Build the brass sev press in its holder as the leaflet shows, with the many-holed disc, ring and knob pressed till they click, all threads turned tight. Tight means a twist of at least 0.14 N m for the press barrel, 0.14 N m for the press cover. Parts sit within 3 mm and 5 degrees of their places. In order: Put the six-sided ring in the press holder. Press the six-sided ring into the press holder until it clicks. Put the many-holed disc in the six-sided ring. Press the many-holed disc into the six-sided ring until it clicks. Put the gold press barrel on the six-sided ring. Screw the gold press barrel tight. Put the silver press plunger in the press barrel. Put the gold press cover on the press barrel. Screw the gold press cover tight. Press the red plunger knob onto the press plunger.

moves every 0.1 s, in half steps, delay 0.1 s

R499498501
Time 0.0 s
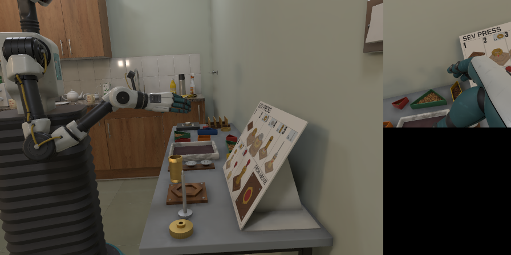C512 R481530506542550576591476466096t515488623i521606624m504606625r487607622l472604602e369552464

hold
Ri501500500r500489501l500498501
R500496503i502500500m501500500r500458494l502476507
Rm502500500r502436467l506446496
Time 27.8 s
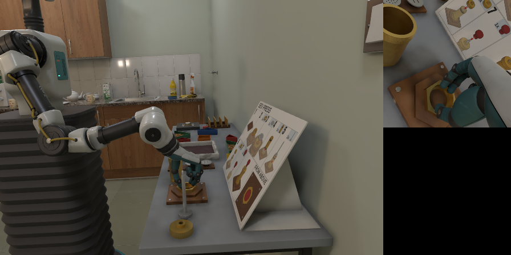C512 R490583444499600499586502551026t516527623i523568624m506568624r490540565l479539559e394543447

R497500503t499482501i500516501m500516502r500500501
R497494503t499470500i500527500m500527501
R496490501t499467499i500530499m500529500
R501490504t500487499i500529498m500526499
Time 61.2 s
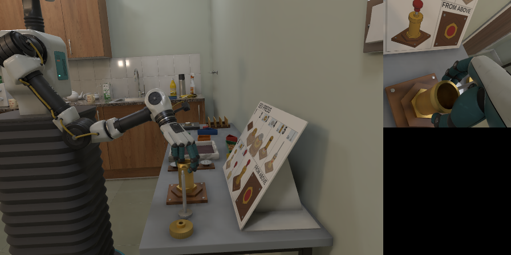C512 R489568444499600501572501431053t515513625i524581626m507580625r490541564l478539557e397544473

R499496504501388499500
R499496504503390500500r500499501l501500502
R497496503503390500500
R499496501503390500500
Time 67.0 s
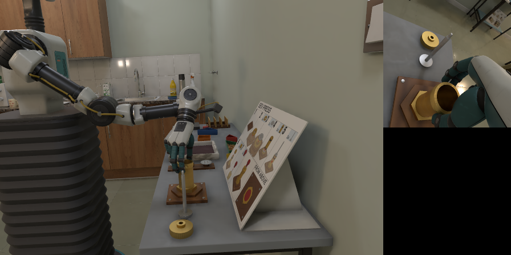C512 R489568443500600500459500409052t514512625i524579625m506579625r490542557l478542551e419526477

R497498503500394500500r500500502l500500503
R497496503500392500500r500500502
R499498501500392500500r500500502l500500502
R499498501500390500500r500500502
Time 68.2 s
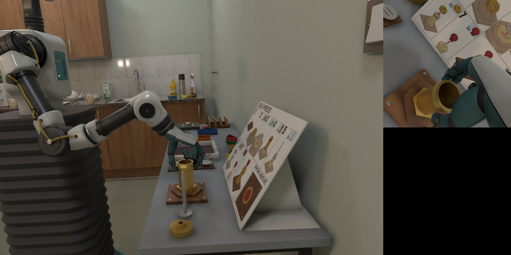C512 R490568444499600498591501542052t515513625i524580625m506580625r490540566l479539559e394542447

R499496501503390500500
R499494501501394501500
R497494503501406501500
R497492503501422501500
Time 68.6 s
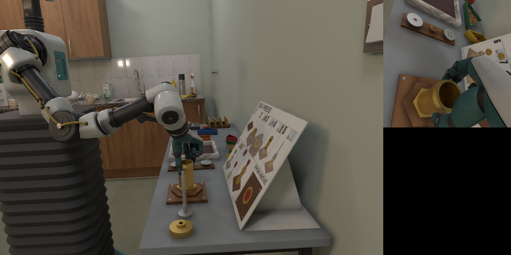C512 R490569444500600499532501595052t515513625i524580625m506580625r490540566l479539559e410530442

R496494501500432500500
R496494501500442500500
R494494503500466500500
R496494504
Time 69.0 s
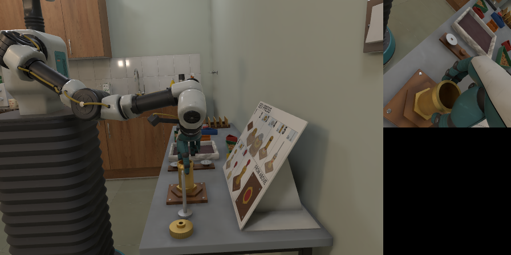C512 R490568444500600500480500598052t515513625i524580625m506580625r490540566l479539559e424515448

hold
hold
Rt500505500i500495500m500495500
hold
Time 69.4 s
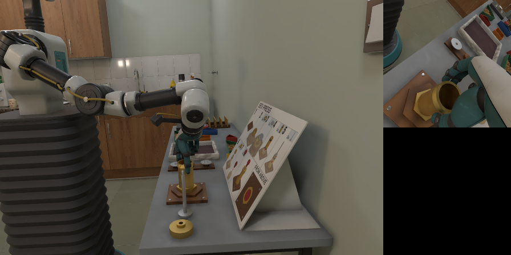C512 R489568444500600500475500597052t515513625i524580625m506580625r490540566l479539559e426513448

Rt500505500i500495500m500495500
Rt500500499i500495500m500495500
Rt500504499i499498499m500498499
Rt500511498i499496499m500496499r500501498l500500498
Rt501519497i499493499m500494498r500500497
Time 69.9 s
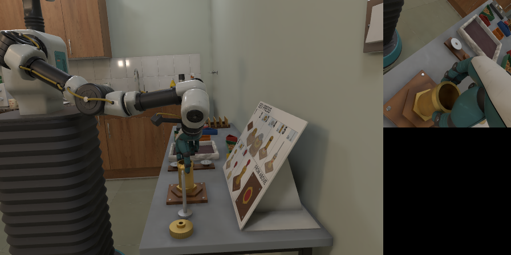C512 R489568444500600500475500597044t515516624i524575625m506575625r490540566l479539559e426513449

Rm500493498l500500497
R499494501500504500500t501518497i499491499m500492498r500500497
R497496503500514500500t501517497m499491498r500500497l501501498
R497496503500530500500r500500497l501501498
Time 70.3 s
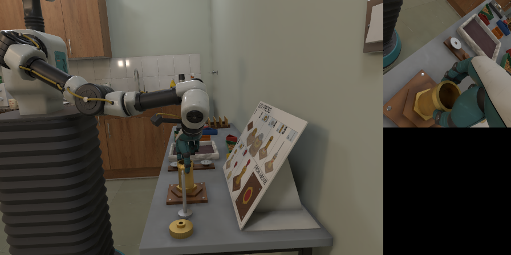C512 R490568444500600500478500598041t515518624i524575625m507575625r490540562l479540556e425513448

R499496501499552499500r500500497l500501498
R499496501499570499500
R499496501500582500500m500492498r500501497l500500498
R499496501500598500500
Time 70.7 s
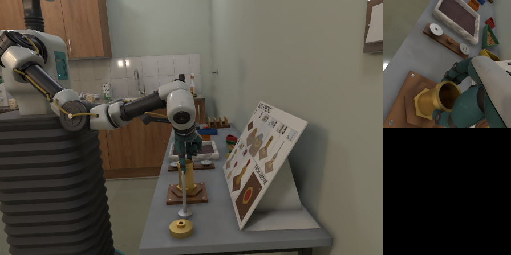C512 R489568444500600499520501598041t516518624i524574625m506575625r490540559l479541554e415525444

R499496501500608500500t500517497l500501498
R499496501500608500500r499501499
R500496500499608499500
R500496500499610499500
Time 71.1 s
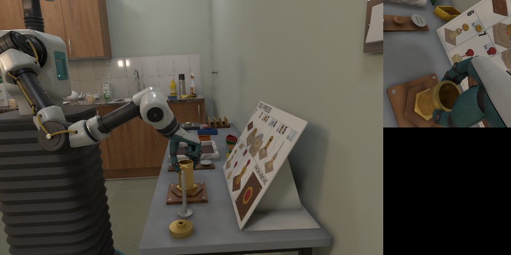C512 R490568444499600500584500555041t516518624i524575626m506575625r490541557l478542552e398539443

R500496500500612500500r500501499l500500499
R499496499499610501500
R499496499497610503500
R499496499497610503500
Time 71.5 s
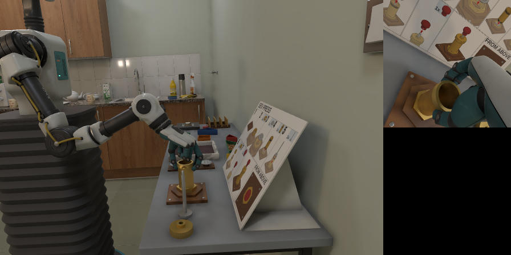C512 R490568444500600502597500475041t516518624i524575626m506575625r490542556l478542551e392547459

R497496497497610500500
R496496499497610500500
R496496499499612501500
R496496499500610503500
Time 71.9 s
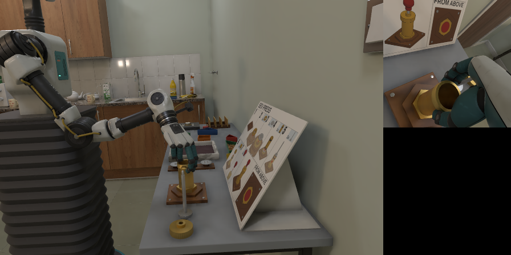C512 R490568444501600501546501411041t516518624i524574625m506574625r490542556l478542551e399543475

R496496499499608501500
R496496499499608501500
R494494500499594501500
R494494500501554501500
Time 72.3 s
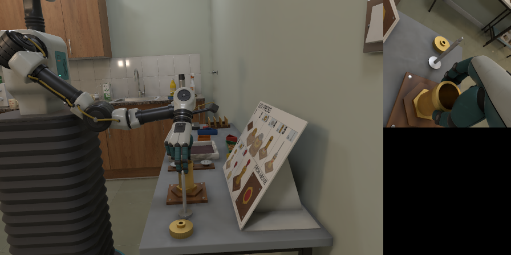C512 R490569444501600500469500405041t516518625i524574625m506574625r490542556l478542551e415530478

hold
hold
R494494500500500500500t499516497i499493499m500494498r500501500
Rt499507499i500497499m500497499
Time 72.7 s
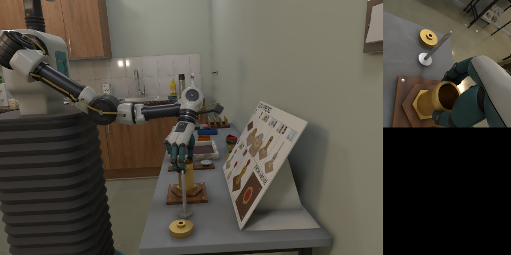C512 R490568444500600500455500411041t516517625i524574625m506574625r490542556l478542551e421524477

R497496500t500499500i500501500m500501500r500499500
Rt500498500i500503500m500503500r500499500
R496496501501490499500t500496500i500505500m500505500
R497496500501474499500i500506500m500505500r500499502l500499501
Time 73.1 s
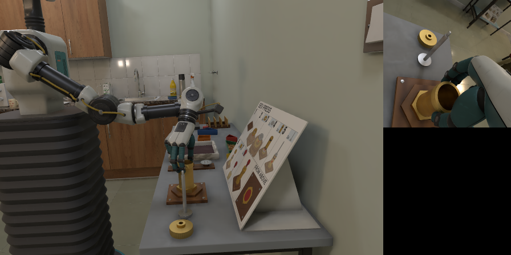C512 R489568444500600500455500411047t516514625i524576625m506576625r490542556l478542551e421524477

R499498501500440500500t499498500i500504500m500504500r500499506l501498505
R500498503500408500500t499500500r500499506l500499504
R499498504500390500500t499501500l500499503
R497496503500390500500r500500502l500500502
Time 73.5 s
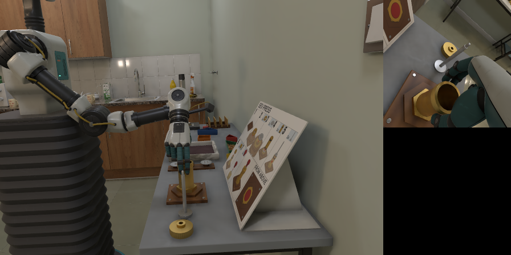C512 R490568444500600501506501400053t515512625i524580625m506580625r490541562l478540555e412534478

R499498501500390500500t500501500r500500502
R500498500500388497500r500500502l501500502
R499496501500388497500r500500502
R497496503501390499500r500500502l500500502
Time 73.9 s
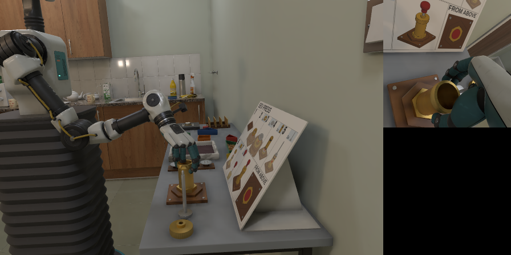C512 R489568444499600500578501437053t515513625i524580625m506580625r490541564l478540557e397544473

R500496503501390499500l500500502
R500496503501390499500
R499496504500390500500
R499496504501390501500l501499501
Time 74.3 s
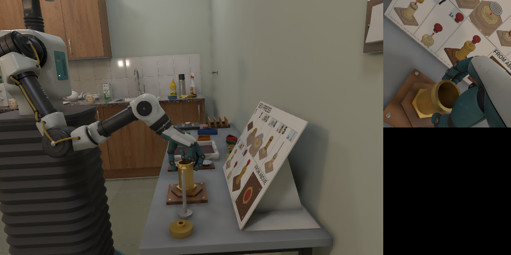C512 R490569444499600499600501504053t515513625i524580625m506580625r490541566l478540559e392546455

R497496503504388501500
R499494501504390501500
R499494501503392500500
R497494503503396500500
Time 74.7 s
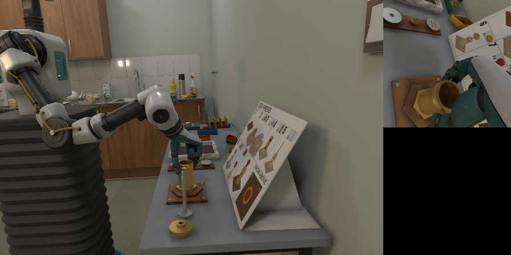C512 R490569444500600499556501583053t515513625i524580625m506580625r490541566l479539560e401536442

R497494503501410501500
R497494503500424500500
R497494503500432500500
R497494503500450500500
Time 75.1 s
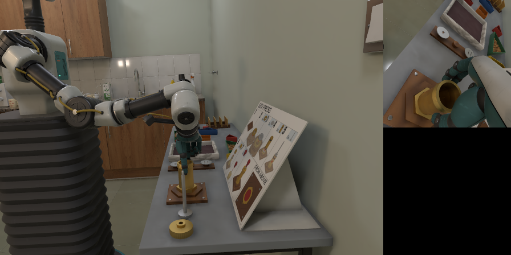C512 R490569444500600499495501600052t515513625i524580625m506580625r490541566l479539560e418522445

R497494503500478500500
R496496501
R496494501500500500500
Rt500501500i500499500m500499500
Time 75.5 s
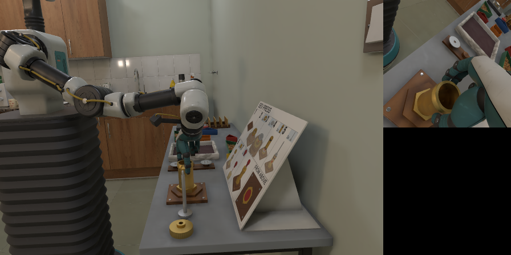C512 R490568444500600500479500598052t515513625i524580625m506580625r490541566l479539560e425514448

Rt500510500i500495500m500495500
Rt500505500
Rt500505500i500495500m500495500
Rt500499500i500495500m500498500
